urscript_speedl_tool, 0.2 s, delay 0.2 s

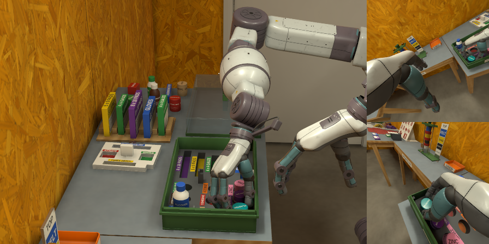R 123 859 1265, 20 93 -29, -82 0 -57, 44, tips 21 26 153, 30 91 154, 6 88 154. L 256 640 1019, 0 100 0, 100 0 5, 119, tips 21 14 152, 30 -130 154, 6 -130 154. Base. Camera 913, -1 44 90, 100 2 0

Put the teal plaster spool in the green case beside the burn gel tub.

speedl(in_tool([0.010, -0.004, -0.027, 0.00, 0.00, 0.00]), a=5) # right
rq_move(151) # right
set_thumb([0.000, 0.000, 0.000]) # right
set_index([0.000, 0.000, 0.000]) # right
set_middle([0.000, 0.000, 0.000]) # right
speedl(in_tool([0.000, 0.000, 0.000, 0.00, 0.00, 0.00]), a=5) # left
rq_move(0) # left
set_thumb([0.000, 0.000, 0.000]) # left
set_index([0.000, 0.000, 0.000]) # left
set_middle([0.000, 0.000, 0.000]) # left
set_base([0.000, 0.000, 0.00])
